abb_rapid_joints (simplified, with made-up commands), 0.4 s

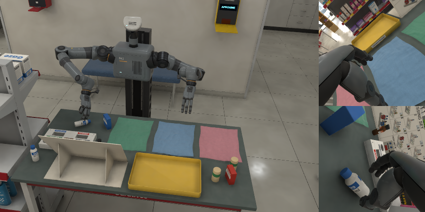R joints 48 87 -55 126 -134 53 -156, 514 -226 76, 28 -37 -89, 82 57 2, 60, tips 17 9 124, 27 85 125, 6 86 124, -13 40 67. L joints -26 62 41 136 70 -82 19, 416 442 195, 0 0 -100, -100 0 0, 96, tips 17 13 122, 29 -106 123, 6 -107 125, -18 -107 121. Torso joints 592. Base. Camera 1967 520 1200, -83 -13 -55, -19 98 4
T_ROB_R: MoveAbsJ [48.0,86.9,-55.1,125.9,-133.9,53.1,-155.8], v10, fine, tool0;
T_ROB_R: g_MoveTo 60.0;
T_ROB_R: Set_thumb [16.9,8.8,123.6];
T_ROB_R: Set_index [27.0,85.0,125.0];
T_ROB_R: Set_middle [5.6,85.5,124.3];
T_ROB_R: Set_ring [-13.1,40.4,66.7];
T_ROB_L: MoveAbsJ [-25.7,62.3,41.4,135.7,69.9,-81.7,19.3], v10, fine, tool0;
T_ROB_L: g_MoveTo 96.0;
T_ROB_L: Set_thumb [16.8,12.7,121.9];
T_ROB_L: Set_index [29.1,-106.0,123.5];
T_ROB_L: Set_middle [5.6,-106.9,124.6];
T_ROB_L: Set_ring [-18.0,-107.0,121.0];
Set_torso [592.1];
Set_base [0.0,0.0,0.0];

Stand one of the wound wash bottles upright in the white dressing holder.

T_ROB_R: MoveAbsJ [48.5,84.9,-55.9,126.0,-136.2,53.7,-158.2], v30, fine, tool0;
T_ROB_R: g_MoveTo 60.3;
T_ROB_R: Set_thumb [16.9,8.4,123.6];
T_ROB_R: Set_index [26.9,85.0,124.9];
T_ROB_R: Set_middle [5.6,85.3,124.7];
T_ROB_R: Set_ring [-13.1,40.4,66.8];
